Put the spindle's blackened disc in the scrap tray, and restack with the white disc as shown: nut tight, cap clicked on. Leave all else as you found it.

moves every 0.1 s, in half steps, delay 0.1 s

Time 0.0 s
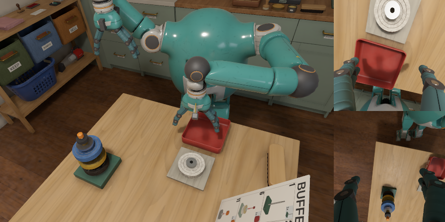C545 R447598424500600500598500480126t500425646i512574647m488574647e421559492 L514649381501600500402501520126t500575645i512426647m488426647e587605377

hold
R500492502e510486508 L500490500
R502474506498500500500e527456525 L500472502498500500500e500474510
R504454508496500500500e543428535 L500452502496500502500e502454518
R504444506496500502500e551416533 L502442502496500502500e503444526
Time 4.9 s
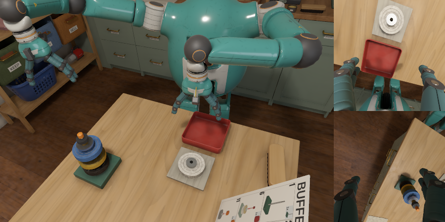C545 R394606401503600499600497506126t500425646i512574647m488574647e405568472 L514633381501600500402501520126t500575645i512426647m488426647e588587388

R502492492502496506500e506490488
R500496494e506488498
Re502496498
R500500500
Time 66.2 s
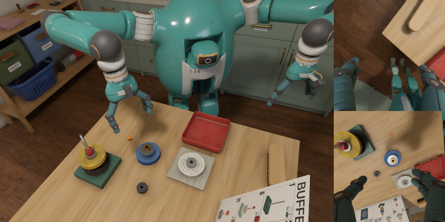C545 R460617363509599490576500565099t500441645i512557646m488557647e405568425 L595633392501600500402501478126t500575645i512426647m488426647e645588445

R405484476492516494500
R401494474492516494500
R401498474492518496500
R407502476492518498500
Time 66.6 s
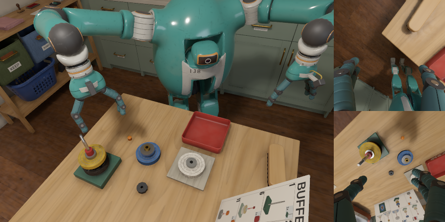C545 R439613358512598483584499555099t500441645i512557646m488557647e399570434 L595633392501600500402501478126t500575645i512426647m488426647e645588445

R428514480494514498500
R452524487496510498500
R476518493
hold
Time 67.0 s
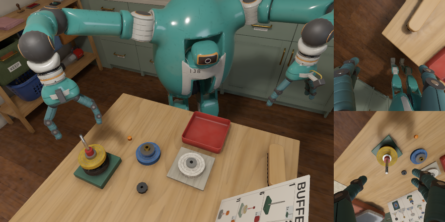C545 R425617354512597479588500547099t500441645i512557646m488557647e397571437 L595633392501600500402501478126t500575645i512426647m488426647e645588445

hold
hold
hold
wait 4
R500524502
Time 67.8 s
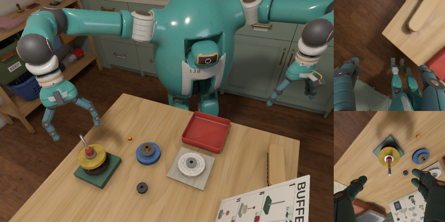C545 R425617354511597479588500547099t500441645i512557646m488557647e397571437 L595633392501600500402501478126t500575645i512426647m488426647e645588445

R500550502
R498566502
R500570500
R500574500
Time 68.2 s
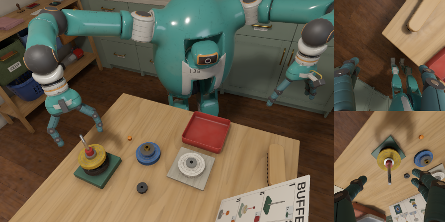C545 R425628354511597479588500547099t500441645i512557646m488557647e396573438 L595633392501600500402501478126t500575645i512426647m488426647e645588445

R500574500
R500570500
R500566500
R500548498
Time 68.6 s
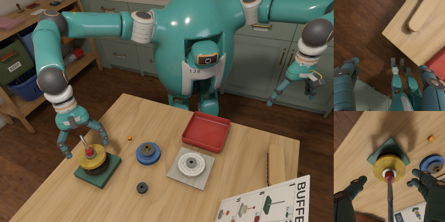C545 R425643354512597479588500547099t500441645i512557646m488557647e395576437 L595633392501600500402501478126t500575645i512426647m488426647e645588445

R500530500
R500514500
hold
hold
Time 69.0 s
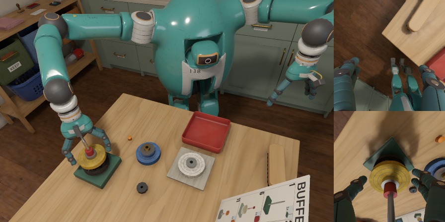C545 R425649354512597479588500547099t500441645i512557646m488557647e395577436 L595633392501600500402501478126t500575645i512426647m488426647e645588445

hold
Rt500511500i500491500m500492500
Rt500515500i500488500m500488500
Ri500488500m500488500
Rt500503500i500495500m500497500
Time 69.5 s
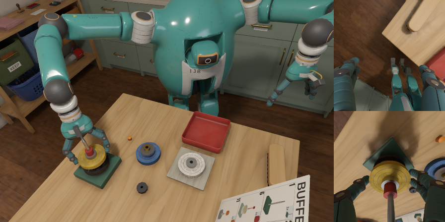C545 R425649354512597479588500547082t500451645i512548646m488551647e395577436 L595633392501600500402501478126t500575645i512426647m488426647e645588445

Rt500495500i500499500
Rt500499500i500497500m500496500
Rt500502500
Rt500505500i500493500m500493500
Rt500505500i500493500m500493500
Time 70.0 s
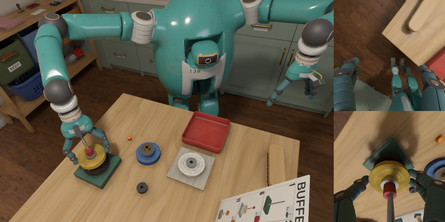C545 R425649354512597479588500547082t500449645i512546646m488549646e395576436 L595633392501600500402501478126t500575645i512426647m488426647e645588445

Rm500492500
R500496500m500493500
R500474500t500505500
R498448500
R498432500
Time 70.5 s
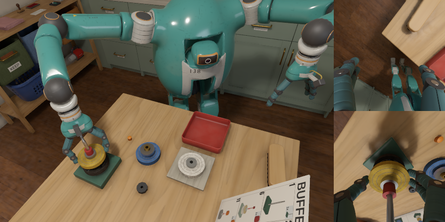C545 R425646354512597479588500547081t500449645i512546646m488549646e395576437 L595633392501600500402501478126t500575645i512426647m488426647e645588445

R498426500
R498426500
R500426500
R500426500
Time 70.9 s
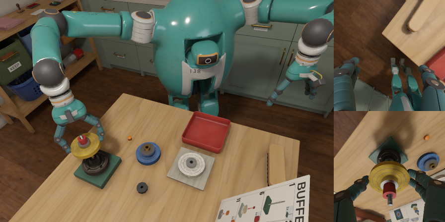C545 R425630354512597478588500547081t500449645i512546646m488549646e395573438 L595633392501600500402501478126t500575645i512426647m488426647e645588445

R504428498500498500500e510484496
R528440487500494500500
R557454471500492500500
R579478460502492500500
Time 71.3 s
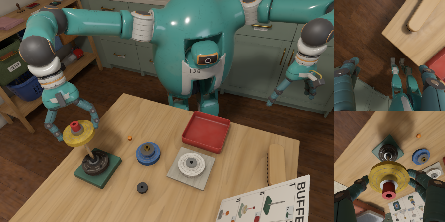C545 R429615352512597478587500549081t500448645i512545646m488548646e399570433 L595633392501600500402501478126t500575645i512426647m488426647e645588445

R589494454500492500500
R593504452500492500500
R593510454500492500500
R587528456498492500500
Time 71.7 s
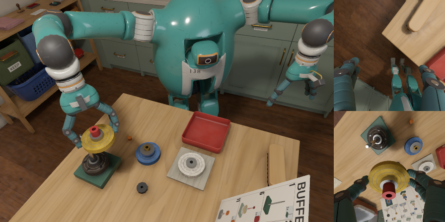C545 R448614342513597480584500554081t500448645i512545646m488548646e410570418 L595633392501600500402501478126t500575645i512426647m488426647e645588445

R577550460498492500500
R561574469500492500500e535518461
R540588479500492500500e521522474
R520598488498492500500
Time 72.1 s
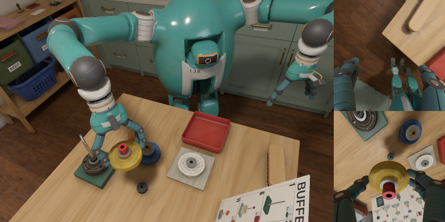C545 R464627334514597481580500560081t500448645i512545646m488548646e417574409 L595633392501600500402501478126t500575645i512426647m488426647e645588445

R508604496498492500500
R502604498500492498500
R500604500500492498500
R498590500498494500500
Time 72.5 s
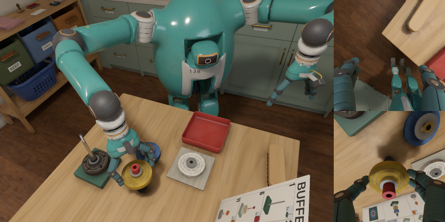C545 R466650333516597482576500564081t500448645i512545646m488548646e417583406 L595633392501600500402501478126t500575645i512426647m488426647e645588445

R500568500498494500500
R500536500
R500512500500500500500
hold
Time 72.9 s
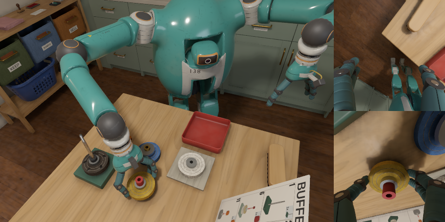C545 R465662333516597482574500567081t500448645i512545646m488548646e418587405 L595633392501600500402501478126t500575645i512426647m488426647e645588445

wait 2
R498502502
R498506502
R498510502
R500510502
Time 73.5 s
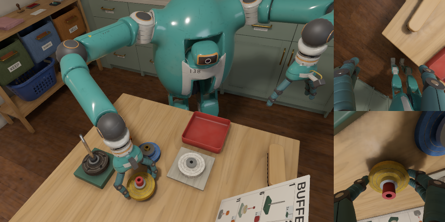C545 R465663333516597482574500567081t500448645i512545646m488548646e417587405 L595633392501600500402501478126t500575645i512426647m488426647e645588445

R500510500
R502508500
R500500500
hold
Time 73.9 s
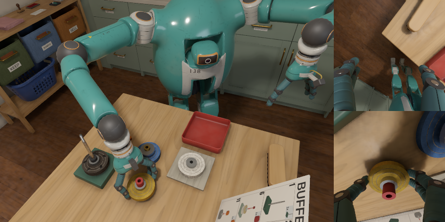C545 R465664334516597481574500567081t500448645i512545646m488548646e417588405 L595633392501600500402501478126t500575645i512426647m488426647e645588445

R500500500
hold
hold
hold
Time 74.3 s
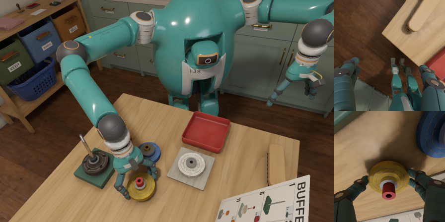C545 R465664334516597482574500567081t500448645i512545646m488548646e417588405 L595633392501600500402501478126t500575645i512426647m488426647e645588445

Rt500505500i500497500m500497500
Rt500502500i500499500m500499500
Rt500499500i500501500m500501500
Rt500498500i500502500m500502500
R500496500t500497500i500504500m500503500
R500488500t500496500i500505500m500505500
R500468500t500494500i500511500m500508500
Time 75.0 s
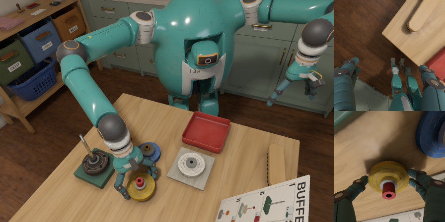C545 R465663334516597482574500567088t500445645i512549646m488551646e417587406 L595633392501600500402501478126t500575645i512426647m488426647e645588445

R500446500t500496500i500509500
R500424500500502500500
R500408500500504500500
R500400500500506500500
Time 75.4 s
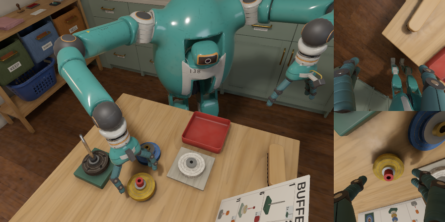C545 R465647334516597481575500566099t500441645i512557647m488557646e416581408 L595633392501600500402501478126t500575645i512426647m488426647e645588445

R500400502502508500500
R494400504502510500500
R484404508500510500500
R468412517500508500500
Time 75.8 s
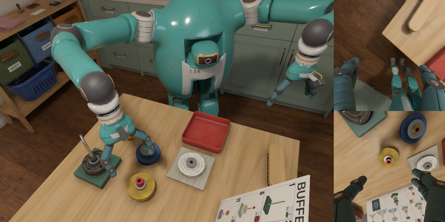C545 R464626334515597480580500560099t500441645i512557646m488557646e416574410 L595633392501600500402501478126t500575645i512426647m488426647e645588445

R449422527500508500500
R431444534500510502500
R419464540500510500500e457482553
R413482544502508500500
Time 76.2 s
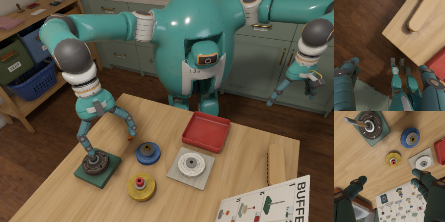C545 R450613342513597479584500554099t500441645i512557646m488557646e409569420 L595633392501600500402501478126t500575645i512426647m488426647e645588445

R411492544502508500500
R411500544500510500500
R413504544500510500500
R433514534500508500500
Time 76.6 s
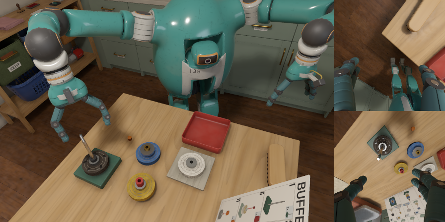C545 R430612352512597478588500548099t500441645i512557646m488557646e399570433 L595633392501600500402501478126t500575645i512426647m488426647e645588445

R458522521
R480518508502502502500
hold
hold
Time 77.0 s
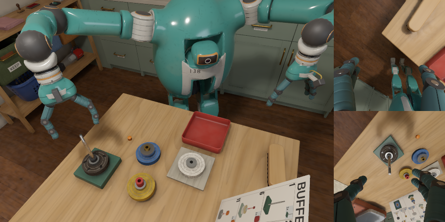C545 R425615354511597479589500547099t500441645i512557646m488557646e397571437 L595633392501600500402501478126t500575645i512426647m488426647e645588445

hold
R500500502
hold
hold
hold
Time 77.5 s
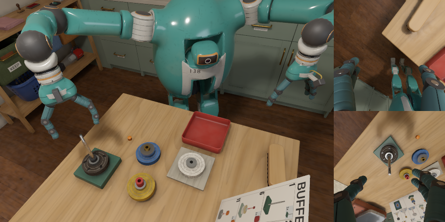C545 R425615355511597479589500547099t500441645i512557646m488557646e396571438 L595633392501600500402501478126t500575645i512426647m488426647e645588445

hold
R500526498
R502552496
R500568498
R500574500
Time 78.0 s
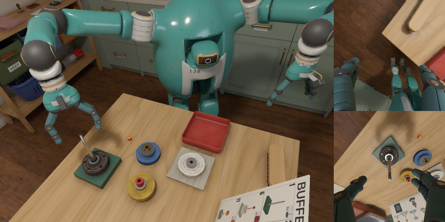C545 R425625354511597479588500547099t500441645i512557646m488557646e396573438 L595633392501600500402501478126t500575645i512426647m488426647e645588445

R500576500
R500578500
R500578498
R500576498
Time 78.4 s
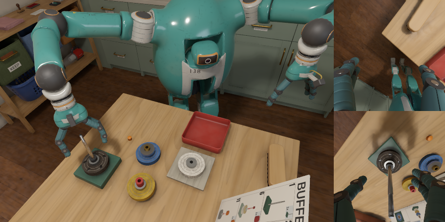C545 R425642354511597479588500547099t500441645i512557646m488557646e395575437 L595633392501600500402501478126t500575645i512426647m488426647e645588445

R500574500
R500568500
R502552500
R500532500
